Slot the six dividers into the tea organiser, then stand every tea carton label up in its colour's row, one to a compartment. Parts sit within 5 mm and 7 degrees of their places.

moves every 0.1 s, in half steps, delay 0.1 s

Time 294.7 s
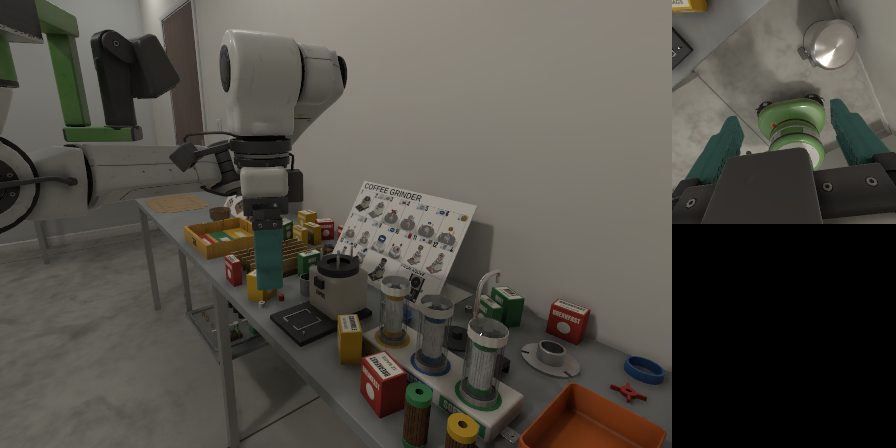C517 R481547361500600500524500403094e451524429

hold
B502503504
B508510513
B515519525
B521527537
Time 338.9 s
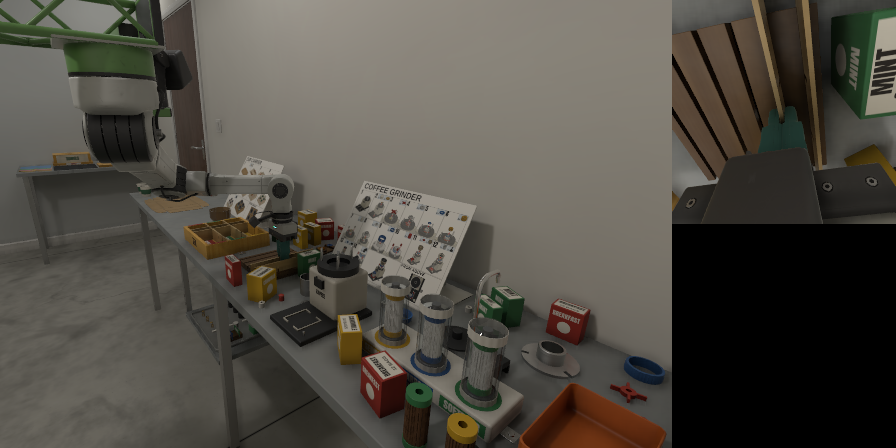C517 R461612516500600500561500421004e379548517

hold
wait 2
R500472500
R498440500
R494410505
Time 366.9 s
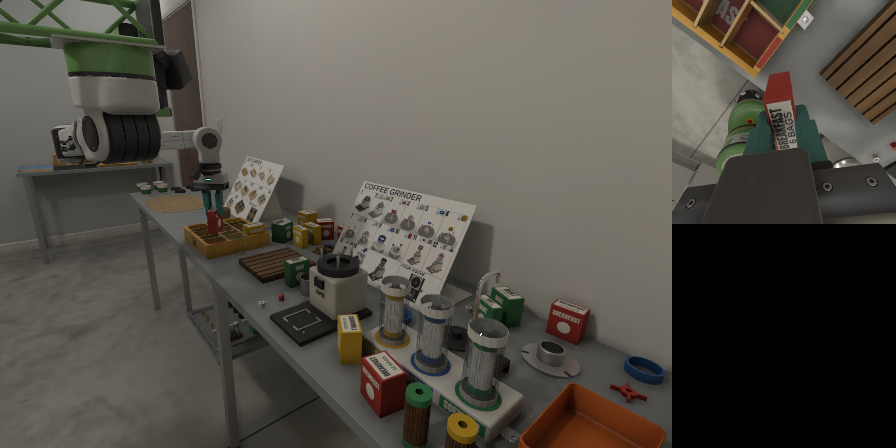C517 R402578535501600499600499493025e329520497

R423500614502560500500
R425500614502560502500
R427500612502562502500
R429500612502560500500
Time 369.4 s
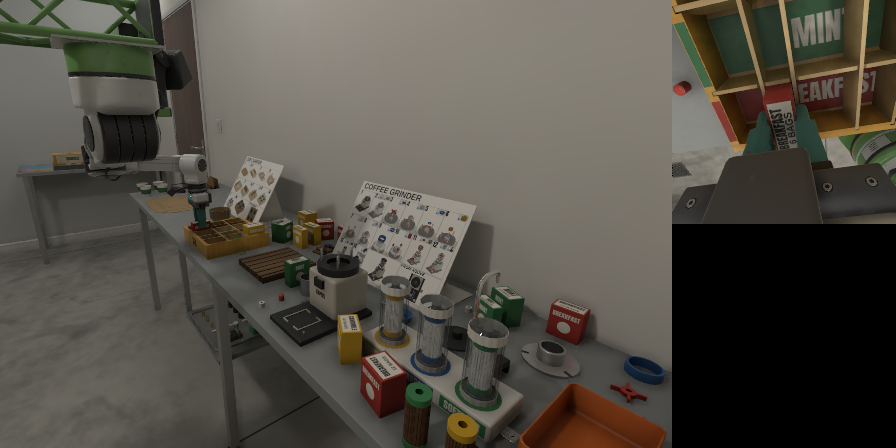C517 R373604580500600500562500421025e340531505

R500502500500500500510
hold
hold
hold
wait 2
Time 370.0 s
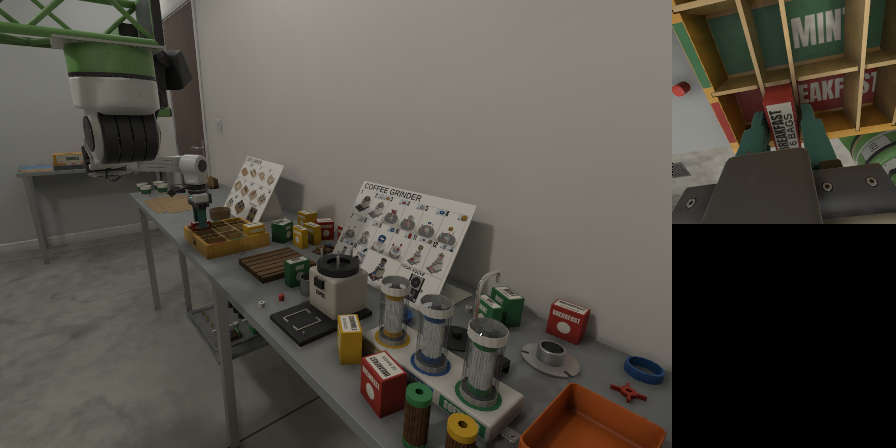C517 R373604580500600500562500421035e341531505

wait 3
R500470498500500500540
R505444491502502500540e483468496
R530444463502504498540e470470481
R559464428502506496540e463486470
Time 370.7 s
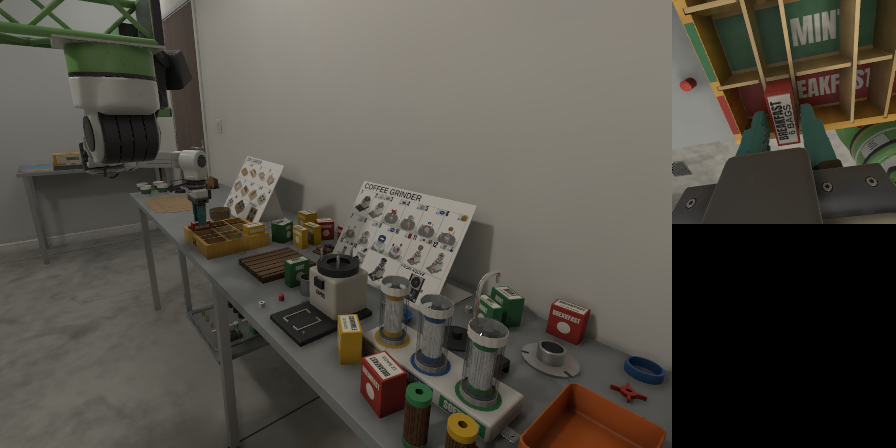C517 R373598579500600501562500421035e339528505

R577482404502508496540e462500464
R584492395504510496536e471510467
R588498393502512496500e477512472
R588500393501510494500e486516479
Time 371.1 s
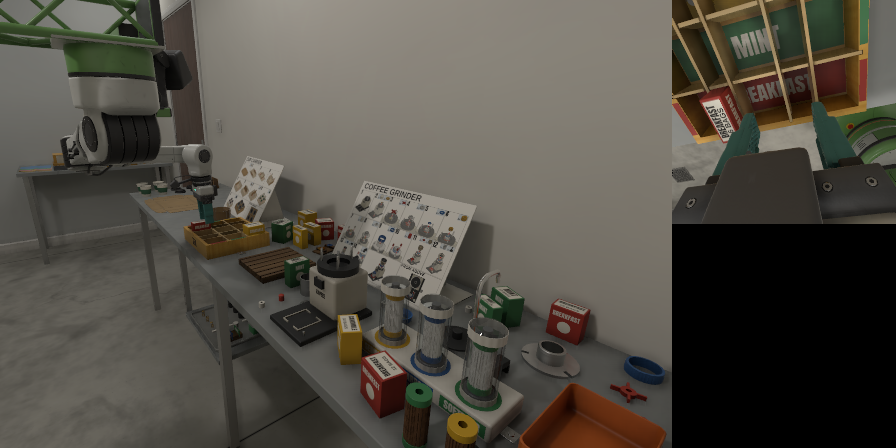C517 R387593562503600503557501418062e331527498

R588502393501510494500e493518487
R587500391501510494500e502518496
R588500393502512496500e509518505
R588500393502512496500e520522514
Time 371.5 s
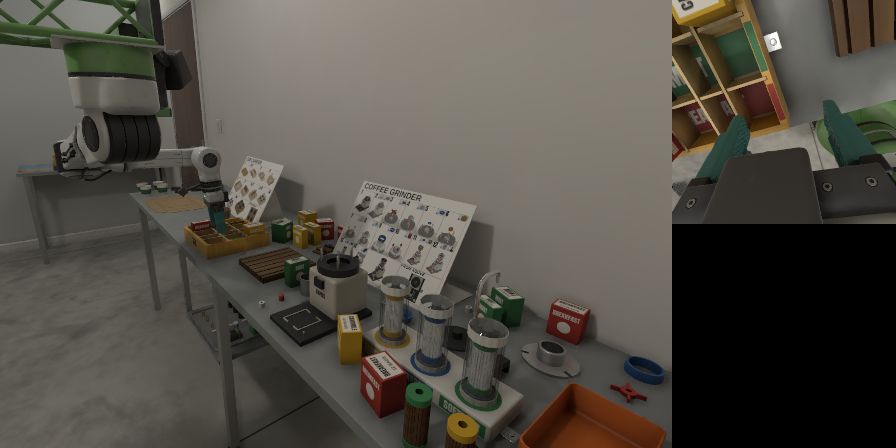C517 R405593539507600505551501414080e330530495

R588500393501510494500e528522521
R586500393501510494500
R586500393501510494500
R588500393501510494500
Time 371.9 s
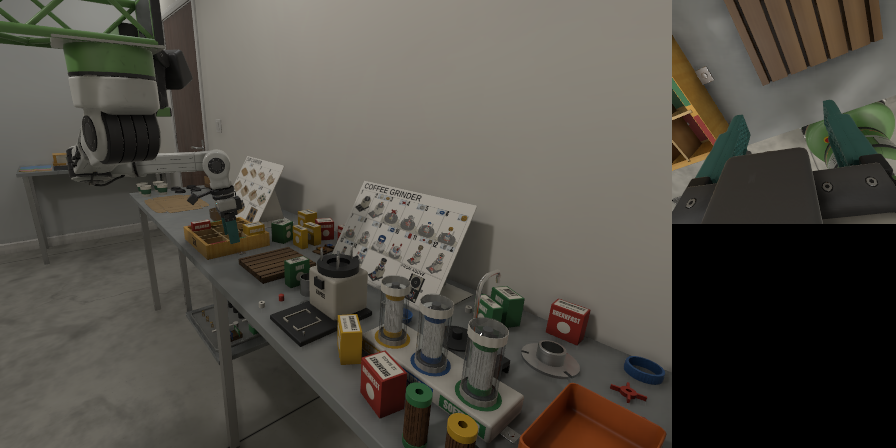C517 R423593516511599506544501410080e335534500

R586500393501510494500
R586500395502510496500
R586498395502510496500
R588498393501512494500e635542547
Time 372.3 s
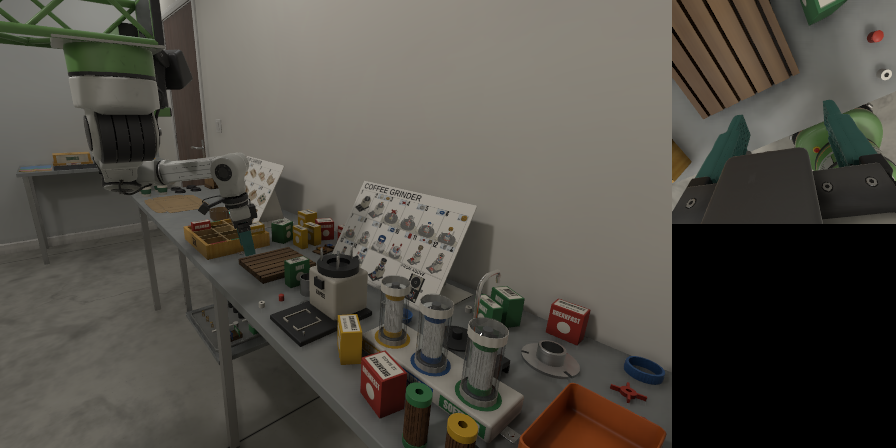C517 R441594493515599506537500407080e353543509

R586498393501512494500e648542535
R586500393501510494500e664524532
R584500391501510494500e675512523
R579500390501510494500e679512502
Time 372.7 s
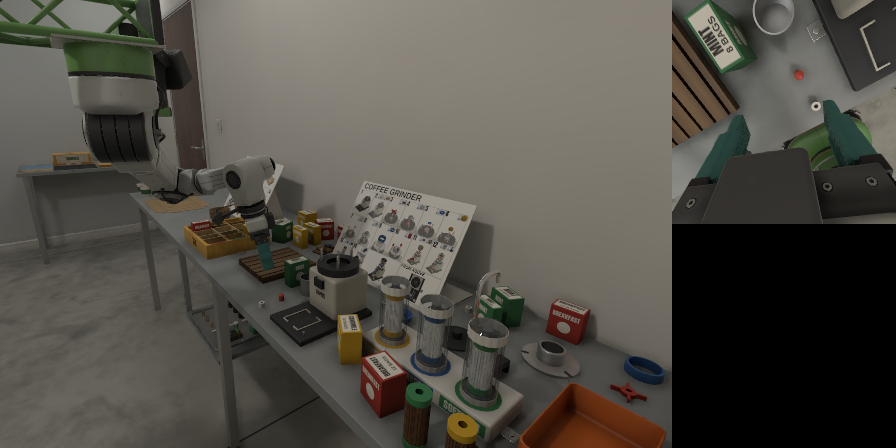C517 R459593471519598506530500405080e384551517

R575498386501510494500e686486493
R573498382501510494500e691468477
R570498380499510494500e676482452
R570500380499510494500e664482433
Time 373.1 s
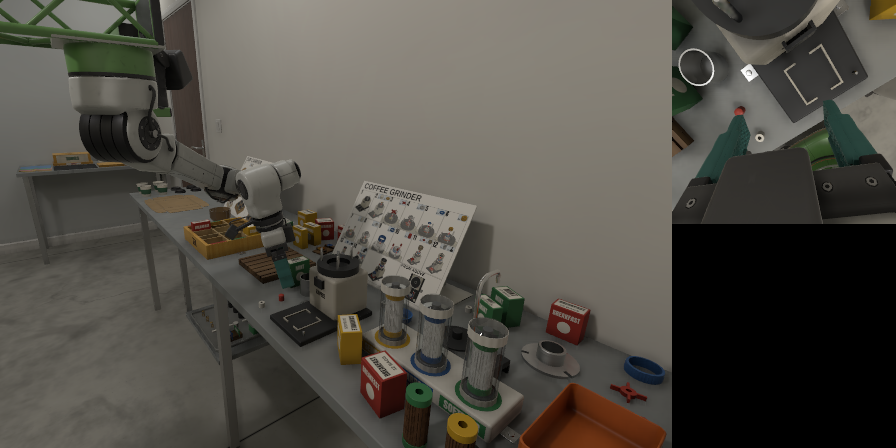C517 R475593447523597506523501403080e424548516

R577500386499510494500e645482423
R586498393499510494500e624486415
R596498412499510494500
R604498433501510494500
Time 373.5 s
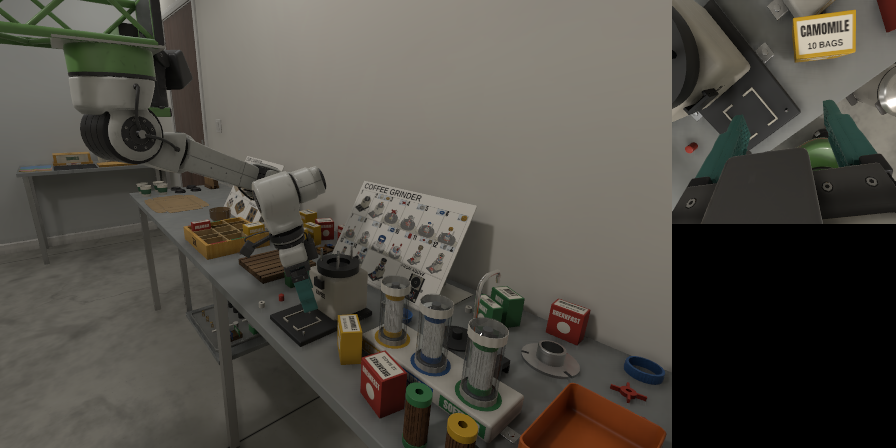C517 R491593422527596505517500401080e455545499

R589498469500508496500
R566498499500506496500
R535498513
hold
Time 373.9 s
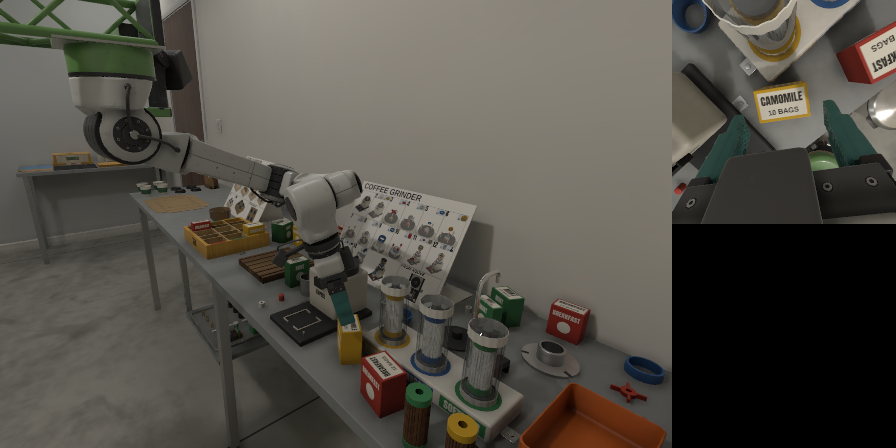C517 R509593414530595504511500401080e465544490

hold
R500500500
hold
R500512500
R502536500e494512501
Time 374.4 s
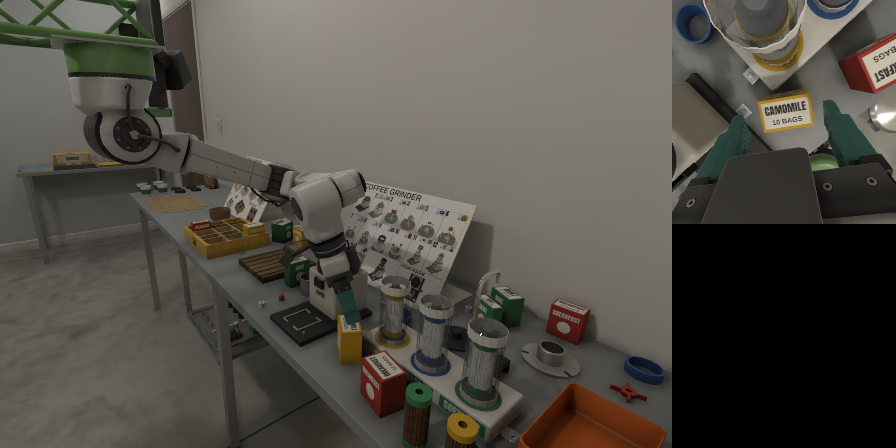C517 R511593414531595503511500401080e465544490

R502552500500502500500e490518499
R500554500e488524497
R498540500e490520497
R500520500e496508498
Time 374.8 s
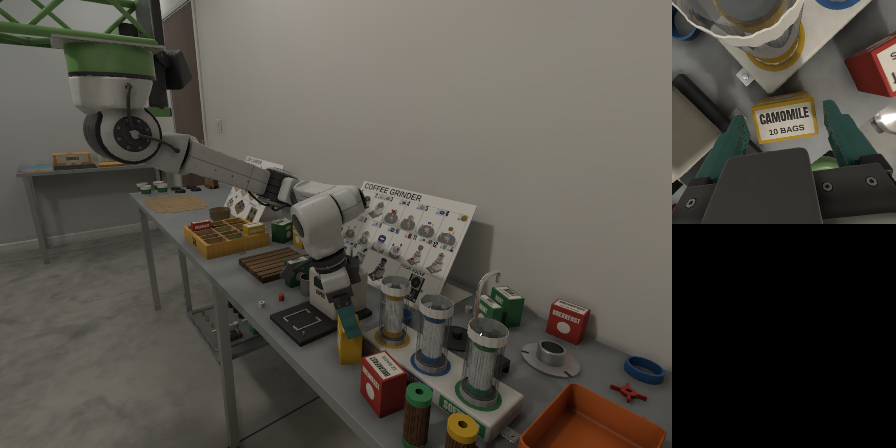C517 R511602414531595503510500400080e463547490

hold
hold
R500498500500500500483
hold
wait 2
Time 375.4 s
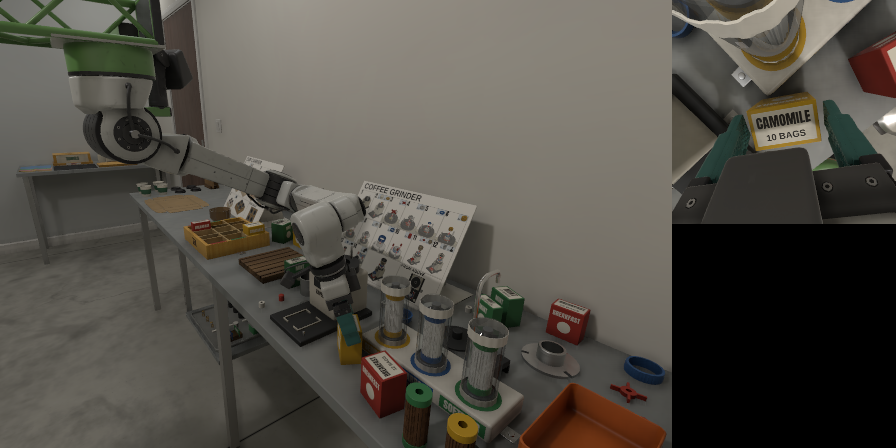C517 R511605414531595503510500400080e462548490

hold
hold
hold
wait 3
R500470500500500500497
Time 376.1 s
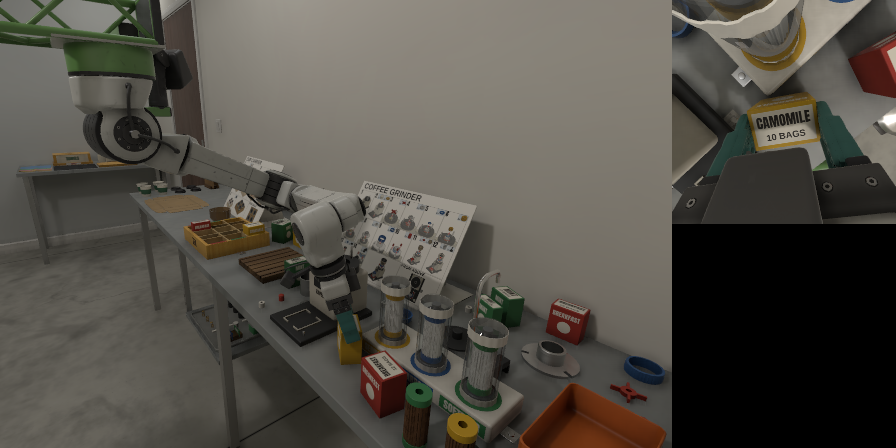C517 R511605414531595503510500400065e462548490

R500440500
R498410500500498500500
R490396499500492500500e524450504
R464400500500470500500e532438497
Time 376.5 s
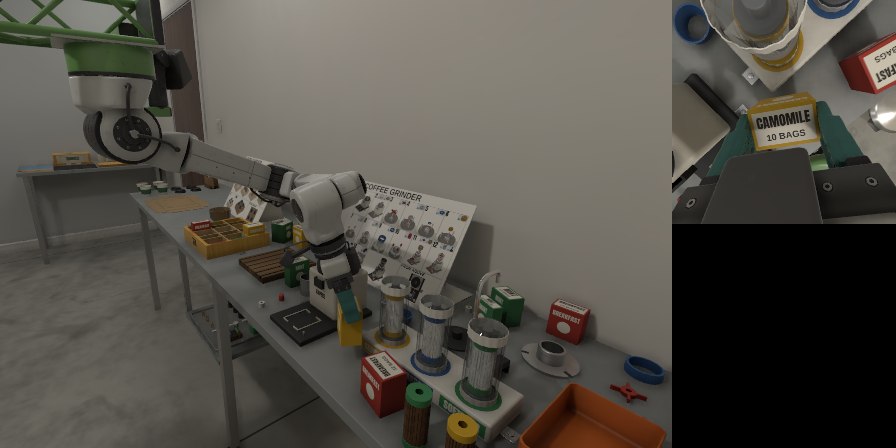C517 R511591415531595503511500401065e464544490

R436422500500446500500e537424490
R415456513500426500500e527446489
R406486528500414500500e516462494
R407500552500408502500e502450516
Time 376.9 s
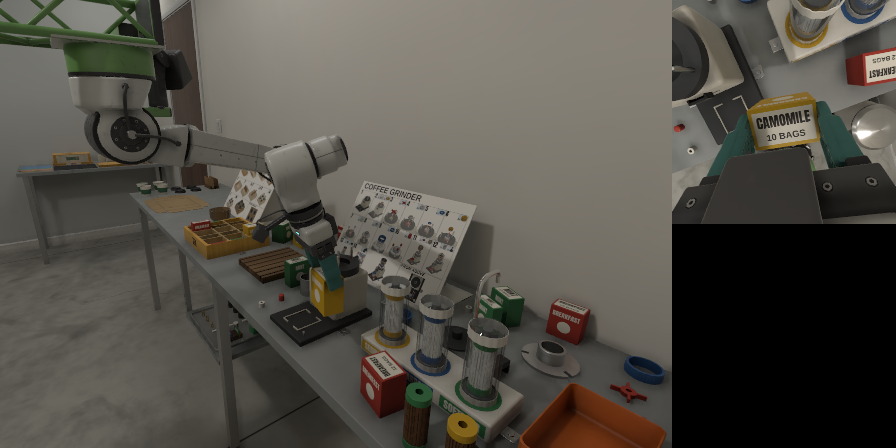C517 R497577416527595515551499414065e471531489

R413500575500406502500e485426536
R415502593500404502500e464424558
R416502601500406502500e437462575
R418502607500418502500e410496585
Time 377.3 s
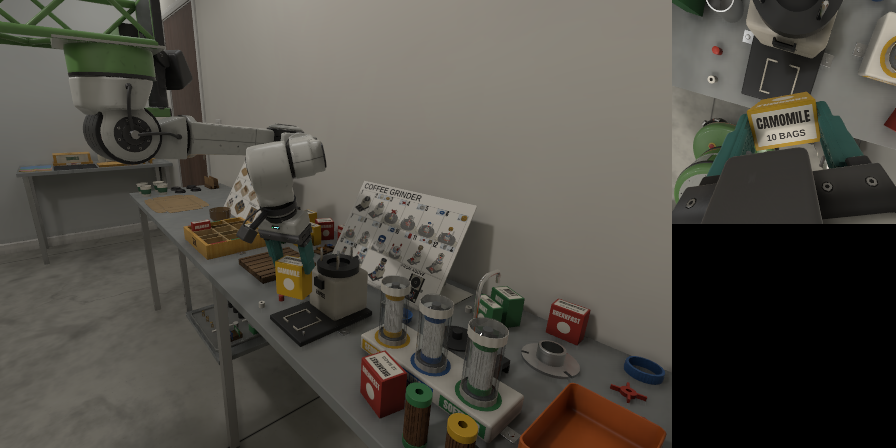C517 R479577433512595529593499464065e468518496

R421502612500432502500e385506592
R425500618500446500500e361498592
R432500619500456500500e344492584
R438500621500470502500e330484571
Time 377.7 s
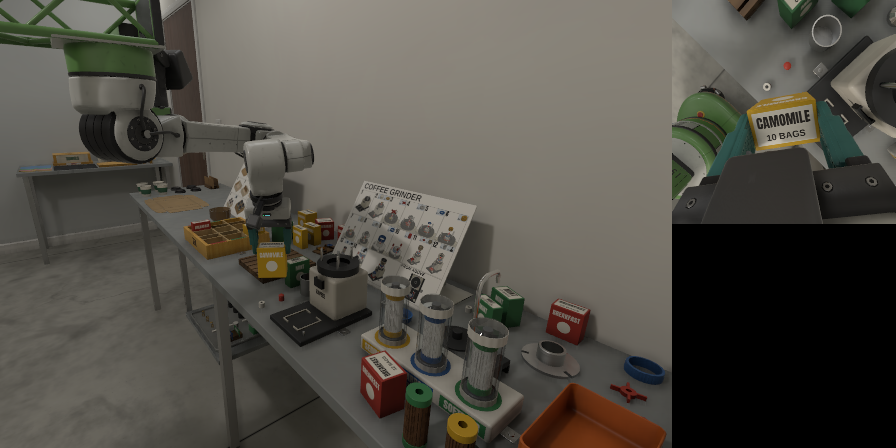C517 R463577457497595530599499510065e445517515

R442500622502482502500e317508555
R444500624502488500500e308536529
R444498624500488500500e308540507
R444498624500488500500e320520490
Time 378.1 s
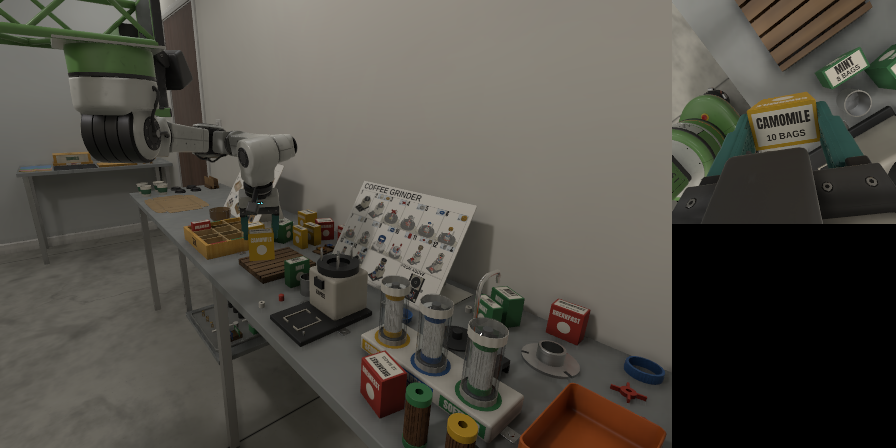C517 R451578483493595530597500524065e406519527

R444500624502488500500e341504478
R444500622502488500500e362504468
R444498622502488500500e384506461
R444498622500488500500e401510460
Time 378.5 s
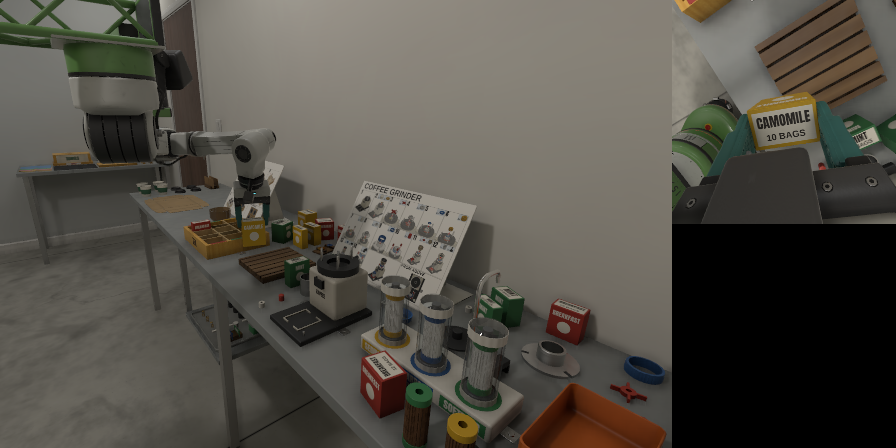C517 R439578509490595529594500533065e372522524

R444498622500490500500e422498464
R444500622500490500500e439488470
R444498624502488500500e454470479
R444498624502488500500e468468485
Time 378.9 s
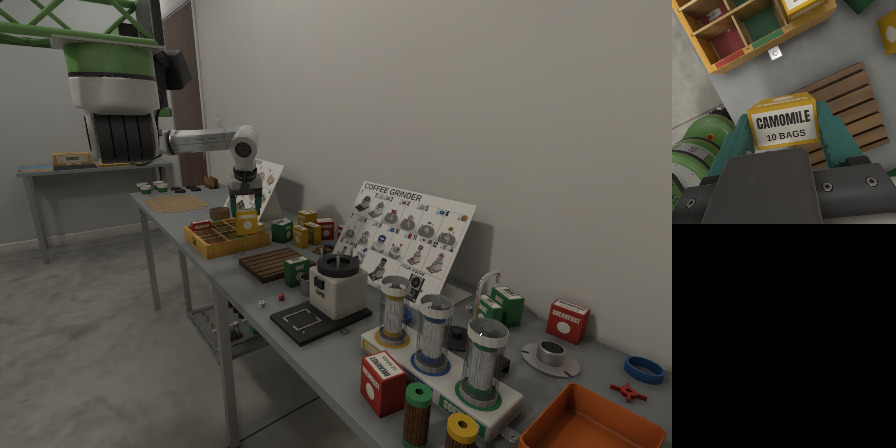C517 R428578535488595527591500540065e354522516

R446498622502488500500e479478490
R446498622502488500500
R446498624502488500500
R446500624500490500500
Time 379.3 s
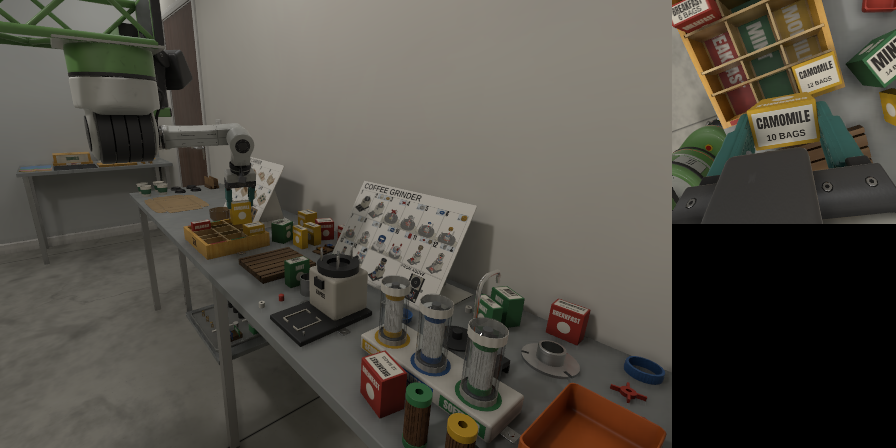C517 R416577562485595527587500549065e349518514

R448500622500490500500
R448498622502488500500e534524517
R450498624502488500500
R450500620502488500500e557514528
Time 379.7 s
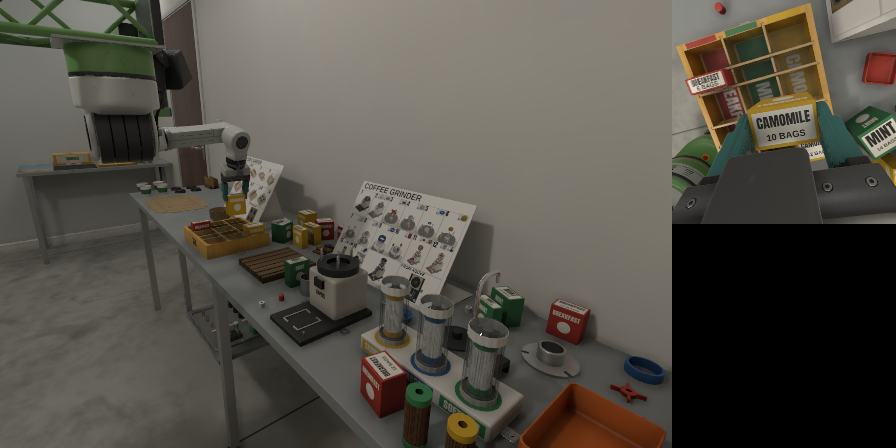C517 R404577588483595525583500556065e353520516

R453500613502490500500e567508531
R464510586502492500500
R480520558
R493516529502498502500
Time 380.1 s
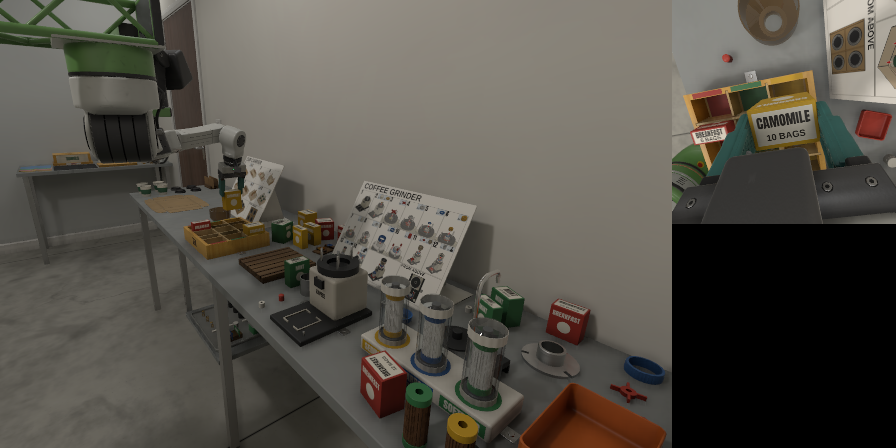C517 R395579609482595524579500561065e365522522

R503506510
hold
hold
hold
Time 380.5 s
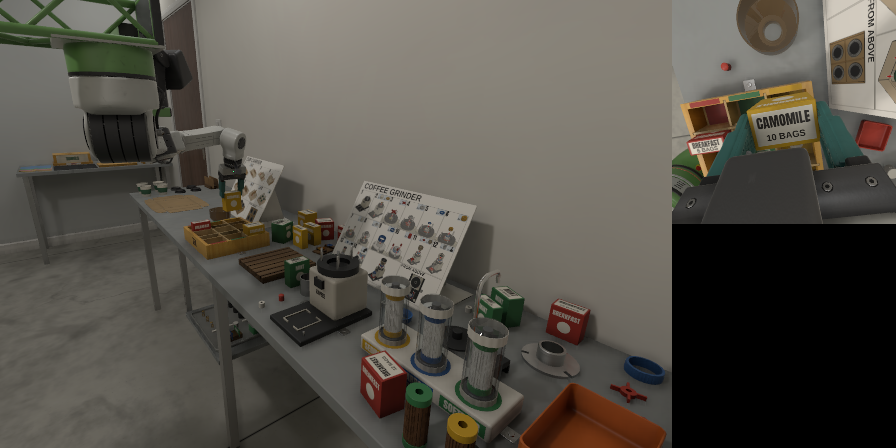C517 R394580611481595524579500562065e369522523

hold
R502526500
R502552500
R502560500
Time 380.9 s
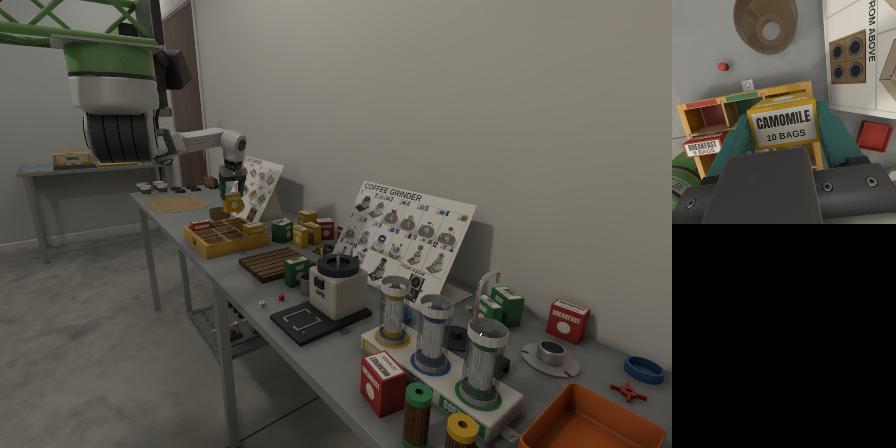C517 R394584611481595524579500562065e369523523

R502552500
R500552498
R500556498
R500552500
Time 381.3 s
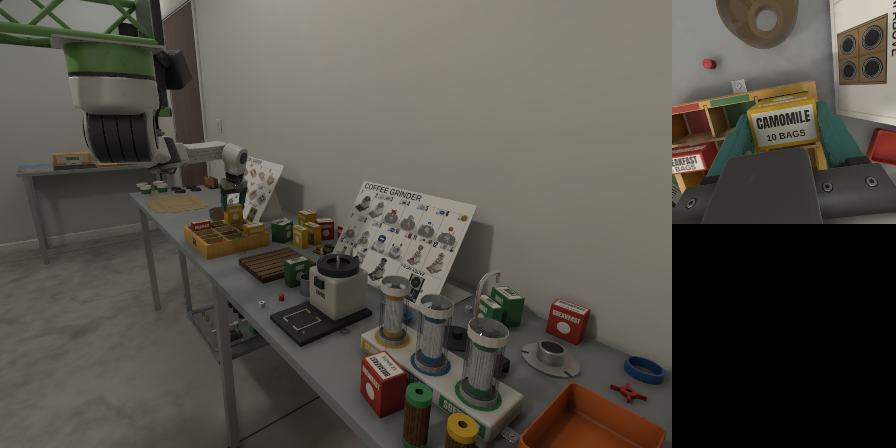C517 R395596611481595524579500562065e372530522

R500542500
R500522500
hold
hold
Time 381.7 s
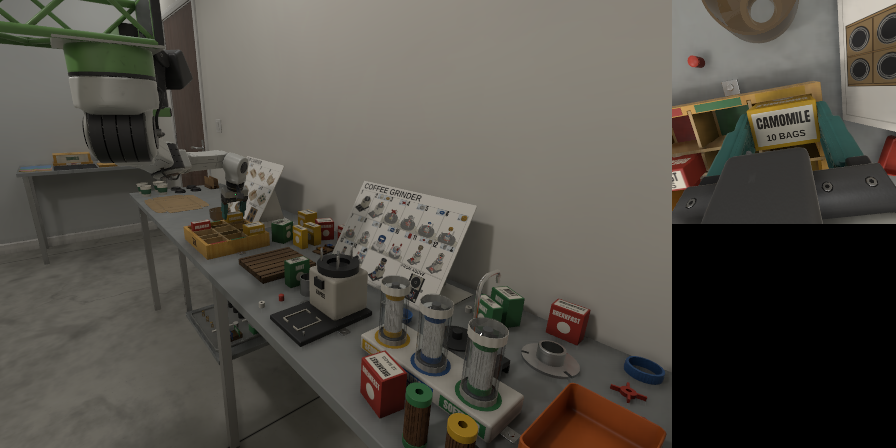C517 R395603611481595524579500562065e374534522

R500502500500500500510
hold
hold
hold
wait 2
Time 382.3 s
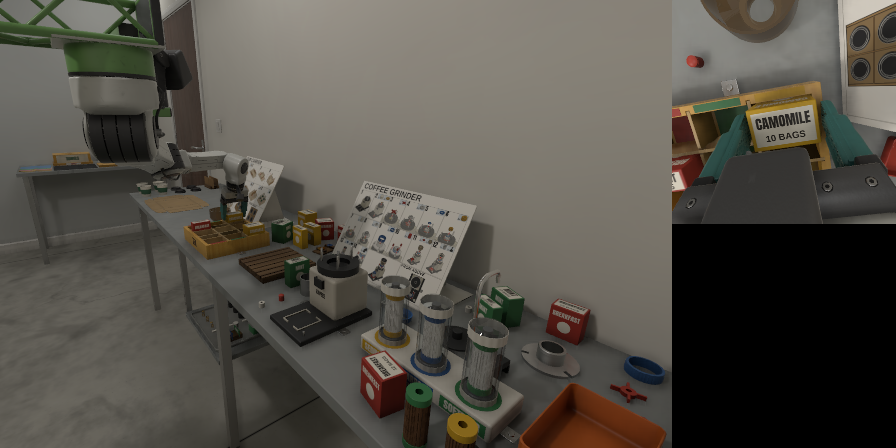C517 R395603611481595524579500562075e374534522

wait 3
R500470498500500500505e488480501
R503444492500502500500
R518446460500508498500
R535468424498516498500
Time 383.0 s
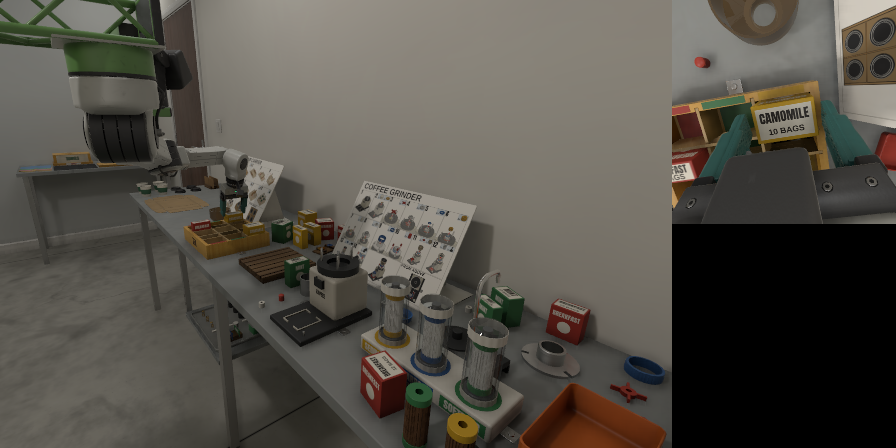C517 R395597611481595525579500561075e371531522

R546484399496522498500e426514465
R553494384496526498500e434516464
R558500376494526499500e444520463
R560500373494526497500e457520468
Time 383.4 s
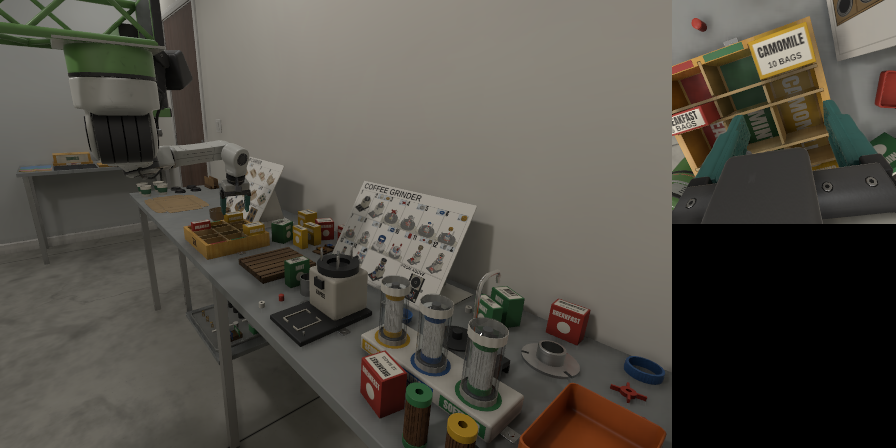C517 R404593592485595526587500549080e356533515

R560502373494526497500e467518473
R558502374494528499500e476520476
R560500373494528499500e484516483
R560500373494526499500e493516489
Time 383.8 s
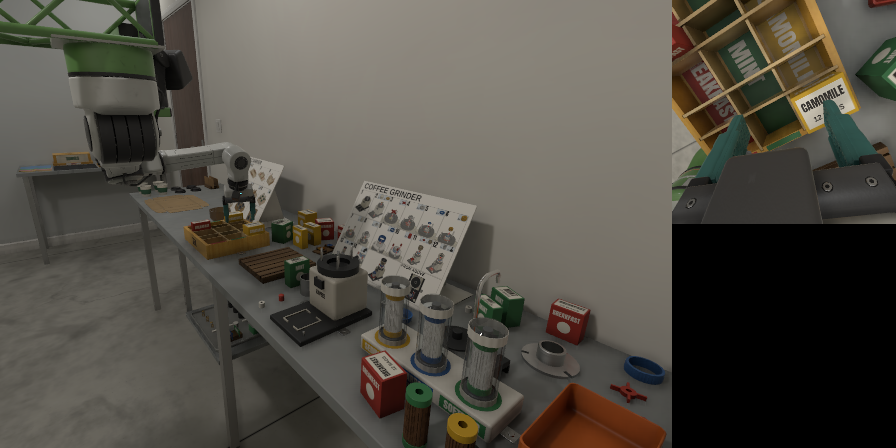C517 R415593565492597525595500531080e349537509

R560502373494526499500e499516494
R558502374494528499500e510516499
R558500374494528499500e521518506
R560500373494526501500e531522513
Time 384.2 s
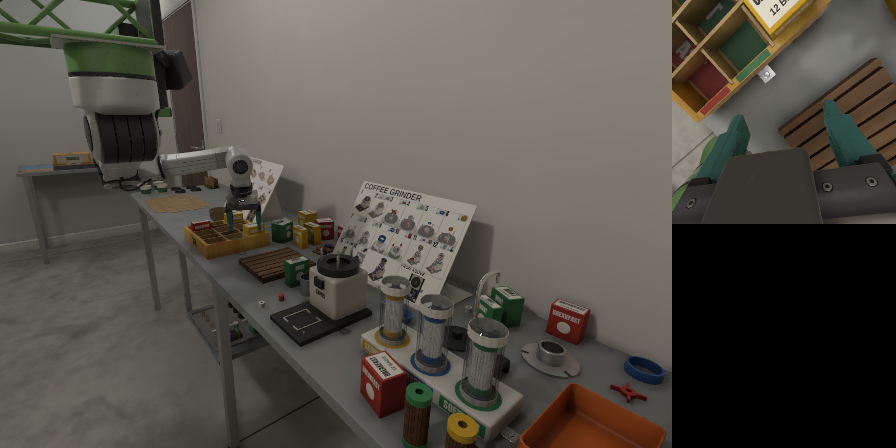C517 R427593539497597523599500512080e348540508

R560500373494526501500e544522520
R560500373494526501500e556498535
R558500374494528501500e569486543
R558500376494528501500e589478549
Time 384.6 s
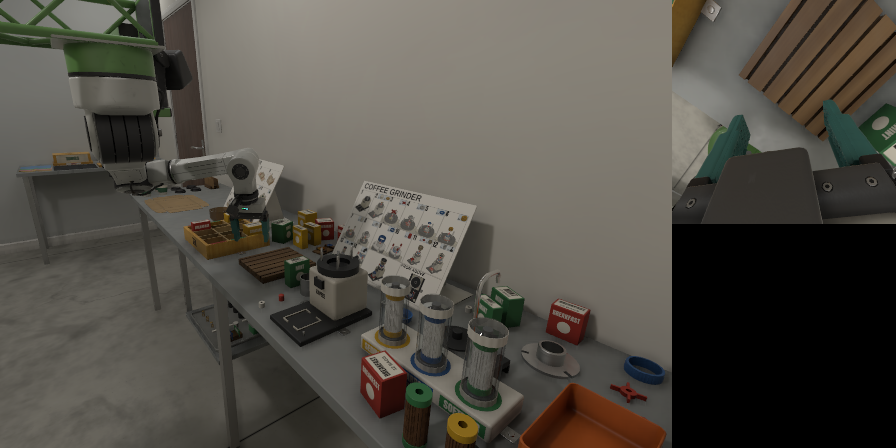C517 R439593512501598519600500493080e357543512

R558500374494526501500e606484550
R556500374494526501500e627480545
R556500374494526501500e644490534
R556500376494526501500e661488520
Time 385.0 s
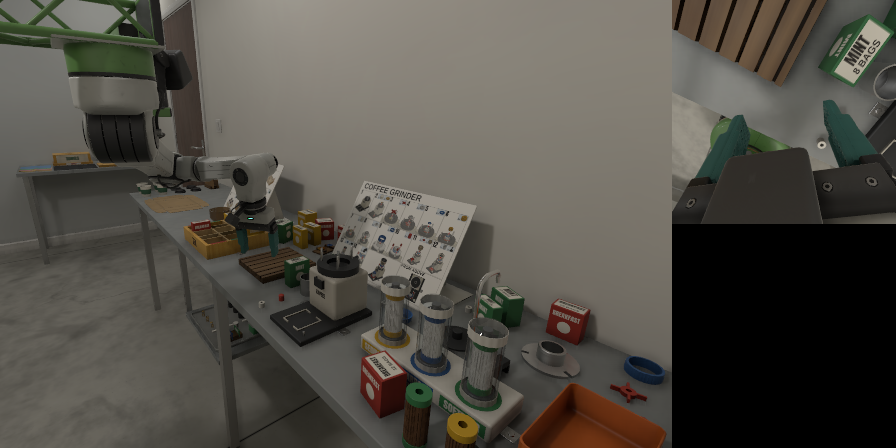C517 R451593485504599516597500474080e380539522

R560500377494526501500e669496503
R564500379494528503500e681486486
R571500382494528503500e676494466
R579500388494526503500e660506448
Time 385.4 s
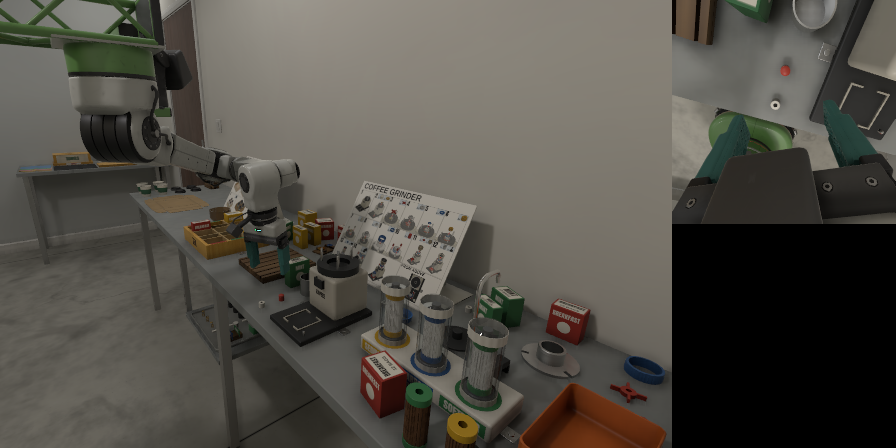C517 R463593459505599511590500456080e416537522

R586500391494526503500e642514435
R588500395496528500500e629510425
R588498397496528500500e617504420
R588498397494526503500e606500415
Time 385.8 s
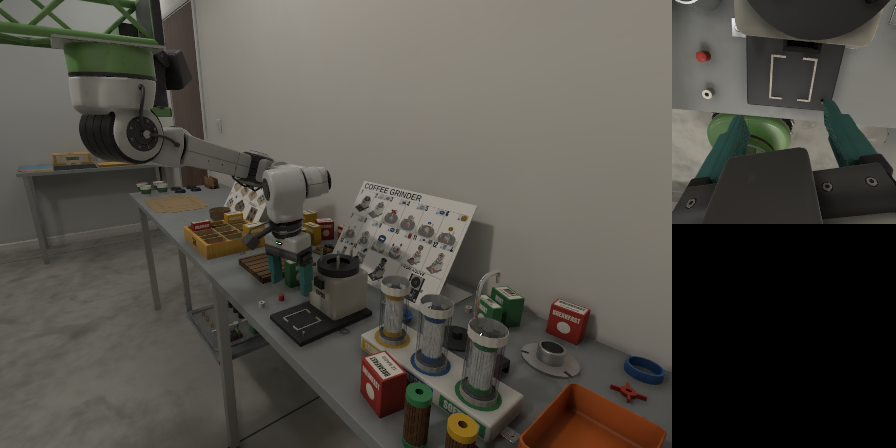C517 R480594436505600507579501439080e447538509

R590500396494526503500e595498410
R590500396496528502500e589492405
R590500396496528502500e579490404
R588500399496526502500e570490398
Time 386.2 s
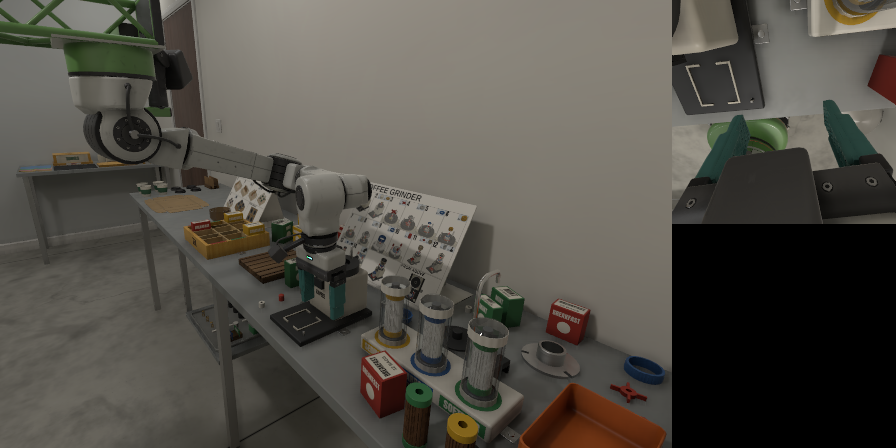C517 R498593413503600503566501425080e468537489

R589498401496526502500e560490397
R587498403496526500500e554484394
R572498418498522500500
R554498440498516500500
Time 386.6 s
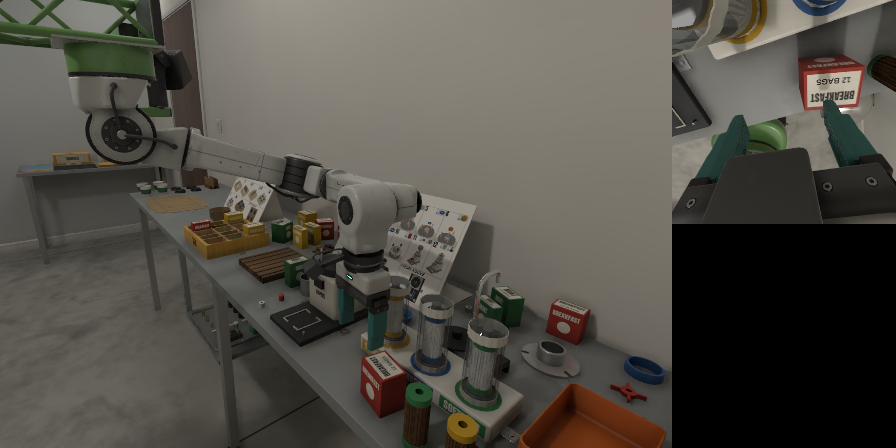C517 R516593392500600501551501414080e482535466

R533500467498510500500
hold
hold
hold
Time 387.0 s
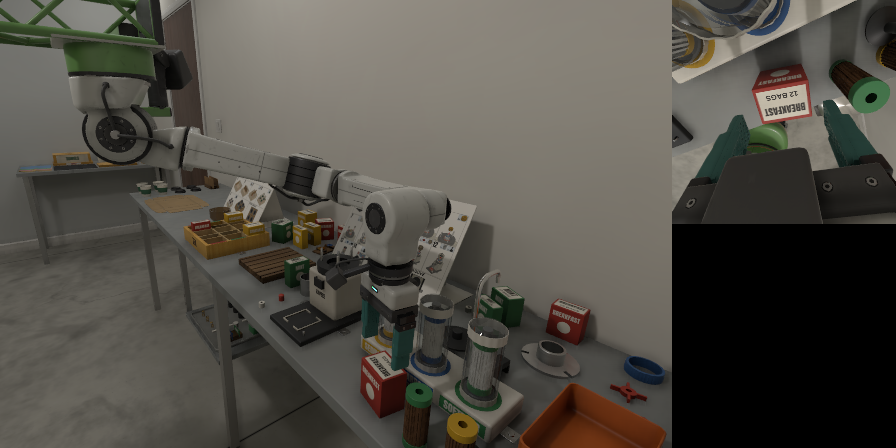C517 R523593383499600500543500410080e485533456

R502500502
hold
hold
R500526500
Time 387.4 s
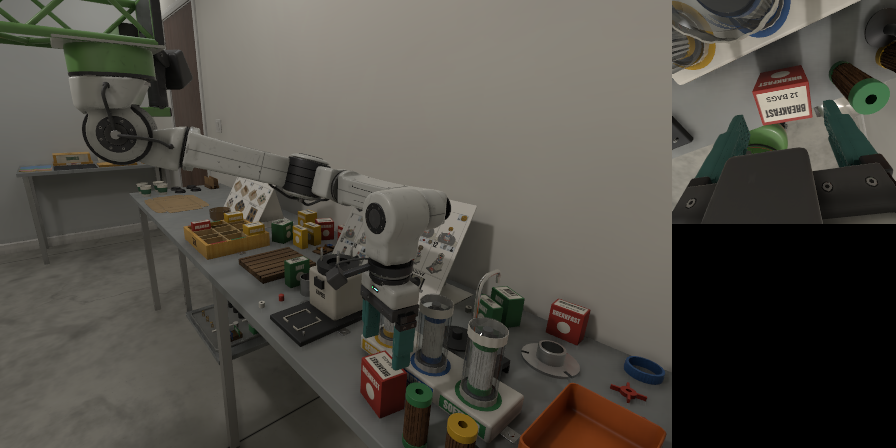C517 R524593383500600500543500410080e485533456

R500550500
R500560500
R500550500e495520494
R498532500
